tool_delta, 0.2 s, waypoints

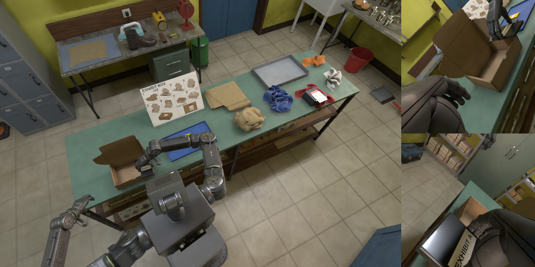R -350 1228 523, 1 100 -1, -94 1 -33, 70, tips 12 -1 105, 18 81 105, 3 81 106, -10 81 102, -23 78 90. L -591 1154 274, 0 100 9, -4 9 -100, 61, tips 12 -3 104, 18 -77 105, 3 -76 105, -10 -77 102, -23 -79 90. Base. Camera 2177, -1 85 53, 100 1 0

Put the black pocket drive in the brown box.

R497572499500499498485t499531499i500481500m501491500r500494501l500500500 L500500500500500500501t500500500i500500500m500500500r500500500l500500500 B500500500
